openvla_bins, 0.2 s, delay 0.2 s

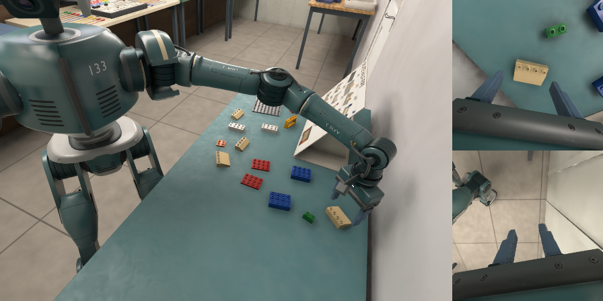R -652 215 432, -5 75 66, -21 64 -74, 39. L 336 164 713, -5 75 66, -32 -63 71, 82. Base. Camera 632, 5 -75 -66

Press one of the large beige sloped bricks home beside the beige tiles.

128 128 128 128 128 128 90 128 135 137 129 128 127 190 128 128 128
